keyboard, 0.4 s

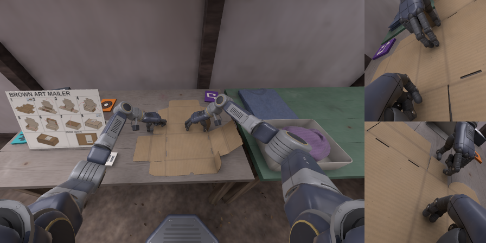R 82 606 484, -2 100 1, -99 -2 11, 84, tips 15 -4 124, 24 96 126, 7 94 125, -10 40 66, -21 39 60. L -145 615 494, 12 99 5, -91 13 -39, 32, tips 15 -14 108, 16 -77 107, 6 -43 74, -10 -40 66, -21 -39 60. Base. Head 0 48. Camera 622, 0 74 67, 100 0 0

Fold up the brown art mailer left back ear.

R> x1 thumb 0 1 0 middle -1 2 0 L> d12 r31 i2 l5 x16 thumb 0 -1 0
